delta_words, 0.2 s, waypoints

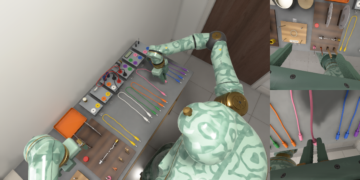R 180 897 529, 34 92 -22, 52 1 85, 11. L -223 660 54, 0 100 0, 67 0 74, 110. Base. Camera 974, 0 89 45, 100 0 0

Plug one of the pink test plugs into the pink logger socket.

R left 18 up 26 away 37 tipaway 5 ccw 5 tipleft 10 close 11 L right 0 tipaway 0 B500500500
